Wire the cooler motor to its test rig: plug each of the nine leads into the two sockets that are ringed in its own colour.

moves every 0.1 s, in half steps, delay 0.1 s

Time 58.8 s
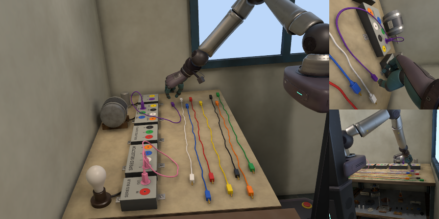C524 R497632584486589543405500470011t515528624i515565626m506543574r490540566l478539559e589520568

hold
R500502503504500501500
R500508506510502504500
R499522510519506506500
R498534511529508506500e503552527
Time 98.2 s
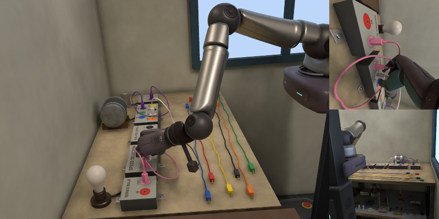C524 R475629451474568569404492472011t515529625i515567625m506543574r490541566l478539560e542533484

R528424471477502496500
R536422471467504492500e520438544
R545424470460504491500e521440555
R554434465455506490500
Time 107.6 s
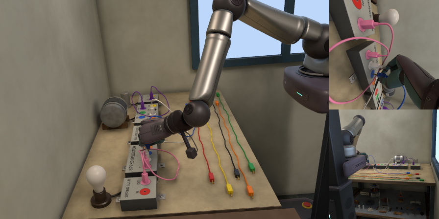C524 R475626461475568569404493472001t516536624i516559626m507545562r490543556l478542551e546523485

R498502506
R500504503t502522491i504477490
R502506501t501514495i503485495
R502508501i502485495
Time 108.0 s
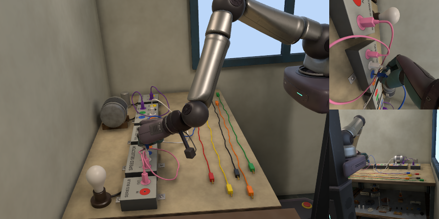C524 R474626462475568569404494472001t516536624i516559626m507545562r490543556l478542551e545524486

Rt501516495i500483494
Rt502519493i502480492
Rt502517494i503482493
Rt502515495i503485495
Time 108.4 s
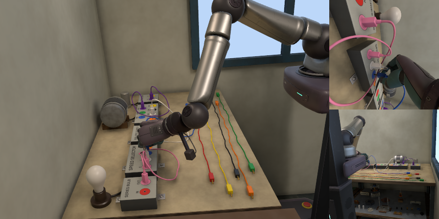C524 R474627462475568569404494472001t515536625i516559626m507545562r490543556l478542551e545525485

hold
hold
R502494501t501515495
R502488501
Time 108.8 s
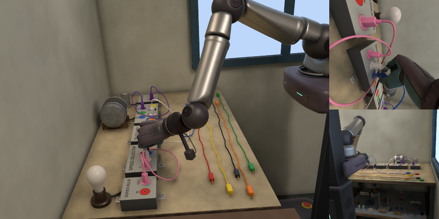C524 R474627462475568569404494472001t515536624i517559626m507545562r490543556l478542551e545525485

R502476501
R503462503
R503442503
R503428503
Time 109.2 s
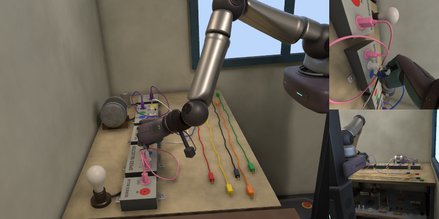C524 R474624462475568569404494472001t515536624i517559626m507545562r490543556l478542551e546523486

R500416503
R500416503e524452521
R502424501
R503440503
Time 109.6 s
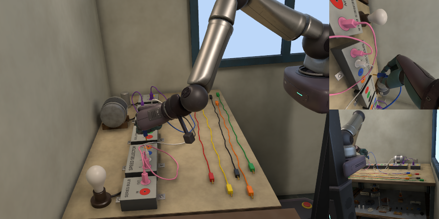C524 R474614462475568569404494472001t515536624i517559626m507545562r490543556l478542551e550514488

R503458503
R502474501
hold
hold
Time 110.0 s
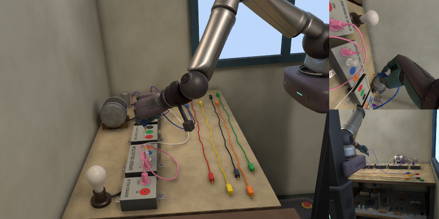C524 R474604462475568569404494472001t515536624i517559626m507545562r490543556l478542551e552510490

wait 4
R502498504
hold
hold
R490504505
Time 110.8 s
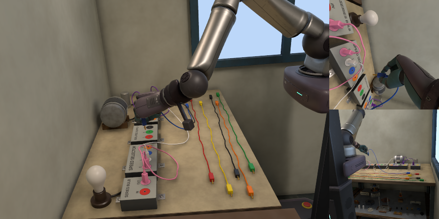C524 R474604463475568569404494472001t515536624i517559626m507545562r490543556l478542551e553510490

R478514507
R468532509500500503500
R467550508500500506500
R473562506501498508500
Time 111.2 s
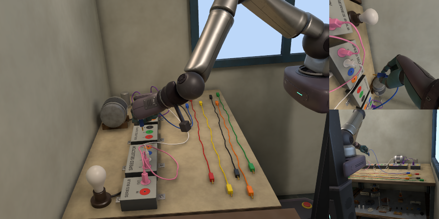C524 R471606463475568569404494472001t515536624i517559626m507545562r490543556l478542551e551512490

R482570506499498510500
R492572503
R497570503499500507500
R500556503
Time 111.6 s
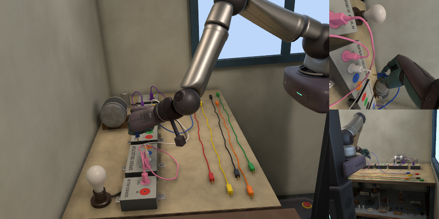C524 R467617464472567569405489471001t515536624i517559626m507545562r490543556l478542551e547520488

R504538501
R511522502
R520510499
R530506497
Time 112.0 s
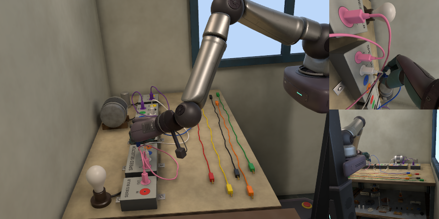C524 R467625464471566569405488472001t515536624i517559626m507545562r490543556l478542551e545526485

R534502495
R534500495
R531498495e502496501
R521498497
